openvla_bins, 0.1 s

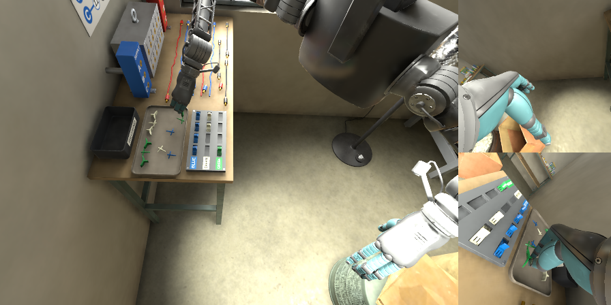R -185 -162 834, -41 44 80, -15 83 -54, 0, tips 15 40 124, 17 54 126, 7 44 67, -10 42 60. L 312 207 493, -5 50 87, 78 -52 34, 96, tips 15 12 123, 21 -106 124, 4 -106 125, -13 -107 122. Camera 700, 5 -50 -87

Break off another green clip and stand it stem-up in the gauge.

129 128 128 128 116 135 0 128 128 128 128 128 128 128 128 128 128 128 128 128 128 128 128 128 128 255 128 128 128 128 128 128 128 128 128 128 128 128
